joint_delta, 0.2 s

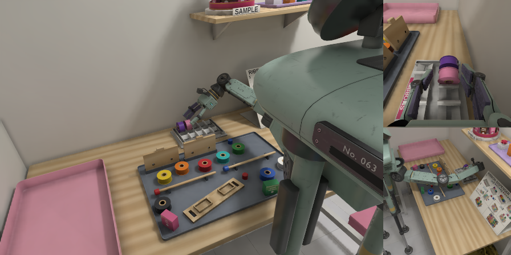R joints 28 79 -69 44 -59 87 -80, 897 108 81, -7 80 -59, 100 9 0, 63. Torso joints 618. Base. Camera -148 392 668, 83 -23 -51, -30 -95 -7

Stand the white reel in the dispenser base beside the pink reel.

R572518480641475483592512 B500500500
